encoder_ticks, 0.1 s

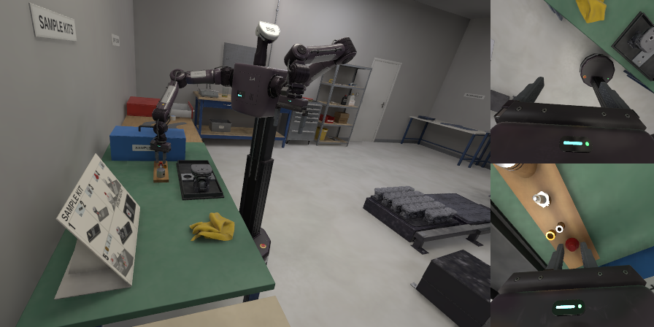R joints 80 44 -125 78 -47 1 -91, 477 -319 45, 0 0 -100, 60 -80 0, 32. L joints 16 133 -11 123 -72 39 119, 333 419 445, 0 0 -100, 0 -100 0, 110. Torso joints 921. Base. Camera 1197 913 661, -72 -58 -38, -66 74 14
2962,2554,622,2939,1509,2060,1018,32,2226,3560,1926,3446,1231,2487,3402,110,921,0,0,2048

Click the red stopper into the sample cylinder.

2944,2545,623,2921,1522,2059,1014,32,2228,3560,1924,3448,1231,2486,3403,110,922,0,0,2048
